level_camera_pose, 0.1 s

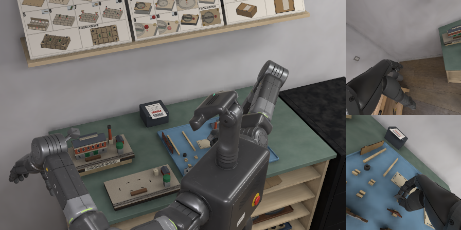R 216 1417 1627, -2 100 6, -38 -7 92, 7, tips 15 36 124, 24 58 125, 6 58 125, -10 40 66, -21 39 60. L -372 952 932, 0 100 0, 83 0 -56, 96, tips 15 12 123, 21 -106 124, 4 -106 125, -13 -107 122, -28 -104 102. Base. Camera 1454, 1 60 80, 100 -1 0
R554854657498600506462493592007t500500500i500500500m500500500r500500500l500500500 L407738483500600500583500444096t500500500i500500500m500500500r500500500l500500500 B500500500

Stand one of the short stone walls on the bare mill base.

R554854657498600506462493592000t500504500i500495500m500495500
